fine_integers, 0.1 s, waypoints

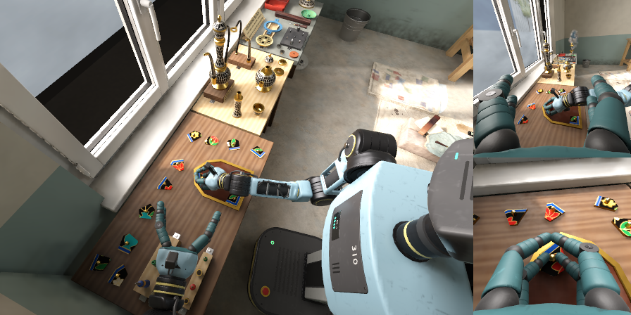R 544 -206 49, 76 -26 -60, -31 -95 1, 0, tips 19 -8 130, 19 6 130, -19 13 132, -19 -11 132. L 475 21 339, 10 -99 -7, -99 -9 -8, 112, tips 19 66 131, 19 -66 131, -19 -66 131, -19 66 131. Base. Camera 362 142 869, 7 -49 -87, -97 -23 6
54424,-20605,4891,26512,-4160,13173,0,1858,-762,13024,1857,553,13015,-1857,1250,13177,-1857,-1133,13182,47503,2131,33921,13002,-12736,13015,11170,1859,6612,13103,1857,-6616,13100,-1857,-6616,13100,-1857,6616,13100,0,0,0

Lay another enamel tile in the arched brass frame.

54430,-20603,4822,26508,-4057,13295,73,1858,-574,12950,1857,150,12892,-1857,521,12951,-1857,-421,12929,47498,2045,33931,12994,-12745,13024,11170,1859,6612,13103,1857,-6616,13100,-1857,-6616,13100,-1857,6616,13100,0,0,0
